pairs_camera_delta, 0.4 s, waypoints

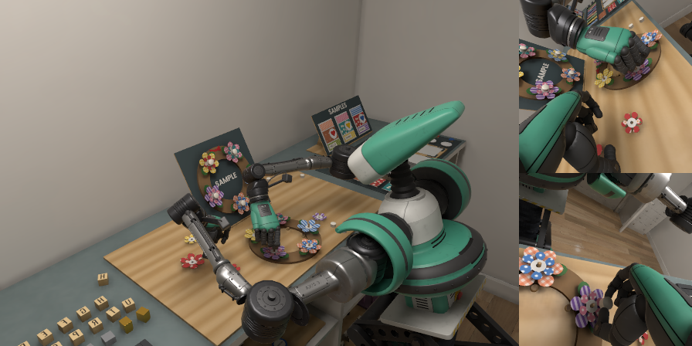R 35 217 1273, 3 89 45, 31 42 -85, 7, tips 17 30 106, 18 61 108, 6 44 71, -10 41 62, -21 39 57. L -117 218 1198, 3 89 46, -45 42 -78, 29, tips 16 -17 107, 16 -77 107, 7 -44 74, -10 -40 66, -21 -40 59. Base. Camera 829, -2 -89 -45

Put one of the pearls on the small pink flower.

R: position x=-4 y=+2 z=-3 rotation rx=+0.0 ry=-0.2 rz=+0.4 grip=-1 thumb thumb_x=+0 thumb_y=+1 thumb_z=+0 index index_x=+0 index_y=-2 index_z=-1 middle middle_x=+0 middle_y=+0 middle_z=+1 ring ring_x=+0 ring_y=+0 ring_z=+0 little little_x=+0 little_y=+0 little_z=+0 | L: position x=+1 y=+0 z=+0 grip=+1 thumb thumb_x=+0 thumb_y=+0 thumb_z=+0 index index_x=+0 index_y=+0 index_z=+0 middle middle_x=+0 middle_y=+0 middle_z=+0 ring ring_x=+0 ring_y=+0 ring_z=+0 little little_x=+0 little_y=+0 little_z=-1 | base forward=+0 left=+0 turn_left=+0.0
